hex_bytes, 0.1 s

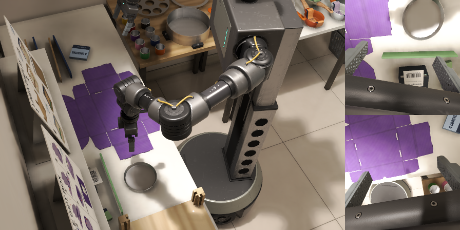R -148 1310 1501, -34 93 -16, -41 0 91, 110. L -78 1452 1009, 0 100 0, 14 0 -99, 110. Base. Camera 1675, 5 79 61, 100 -6 0

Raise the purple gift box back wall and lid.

7D680C873800800800000800800800800800800000800800800
